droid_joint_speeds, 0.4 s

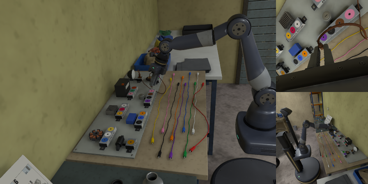R joints 3 30 70 7 59 21, 625 -8 140, 38 8 -92, -39 -89 -24, 12. Torso joints 392. Base. Camera 372 1089 684, 26 -85 -46, -96 -24 -11

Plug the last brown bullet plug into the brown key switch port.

[0.17, -0.09, 0.33, -0.07, -0.61, -0.68, 1.00, 0.000, 0.000, 0.000, 0.000]
